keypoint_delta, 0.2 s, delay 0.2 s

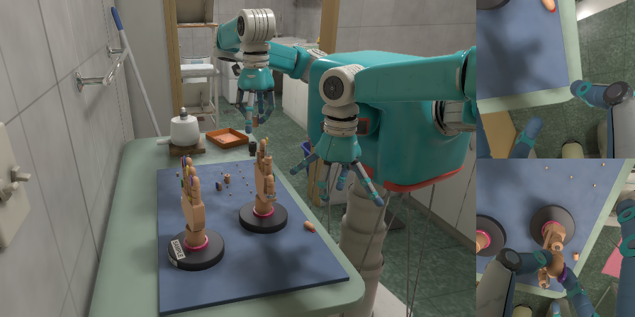R 39 255 797, 0 100 0, 97 0 -25, 12, tips 0 -13 122, 75 0 122, 0 12 122, -76 0 121. L 187 346 602, 0 100 -1, 67 1 74, 42, tips 0 28 123, 96 0 108, 0 -27 123, -93 0 112. Base. Camera 526, -1 41 91, 100 1 0

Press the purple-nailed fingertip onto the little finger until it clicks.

R510504485510500493489501506t500518489i500500500m500475483r500500500 L500501499514500491486500511t500500500i500500501m500500500r496500496 B500500500
